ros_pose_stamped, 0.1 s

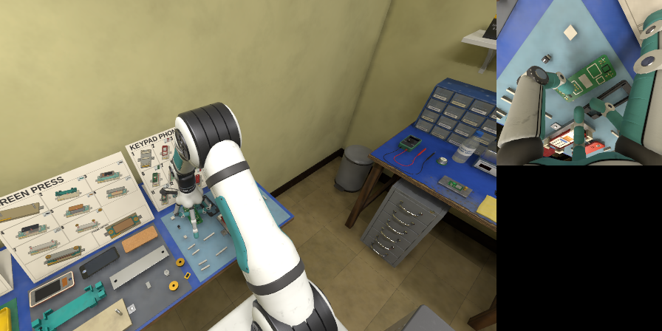R 610 -37 36, 0 0 -100, -7 -100 0, 35, tips 0 -26 133, 112 -37 129, 15 20 133, -15 20 133, -113 -37 129. Base. Camera 10 137 849, 58 -43 -69, -60 -80 0
pose: {position: {x: 0.6100, y: -0.0366, z: 0.0358}, orientation: {x: 0.999, y: -0.036, z: -0.001, w: 0.000}}
gripper: {position: 0.0345}
thumb: {thumb_x: 0.0000, thumb_y: -0.0259, thumb_z: 0.1328}
index: {index_x: 0.1125, index_y: -0.0367, index_z: 0.1290}
middle: {middle_x: 0.0150, middle_y: 0.0202, middle_z: 0.1331}
ring: {ring_x: -0.0149, ring_y: 0.0198, ring_z: 0.1326}
little: {little_x: -0.1132, little_y: -0.0365, little_z: 0.1289}
base: {forward: 0.0000, left: 0.0000, turn_left: 0.000}

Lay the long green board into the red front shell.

pose: {position: {x: 0.6096, y: -0.0362, z: 0.0338}, orientation: {x: 0.999, y: -0.036, z: 0.000, w: 0.000}}
gripper: {position: 0.0536}
thumb: {thumb_x: 0.0000, thumb_y: -0.0349, thumb_z: 0.1363}
index: {index_x: 0.1126, index_y: -0.0368, index_z: 0.1289}
middle: {middle_x: 0.0209, middle_y: 0.0282, middle_z: 0.1366}
ring: {ring_x: -0.0209, ring_y: 0.0285, ring_z: 0.1368}
little: {little_x: -0.1126, little_y: -0.0362, little_z: 0.1285}
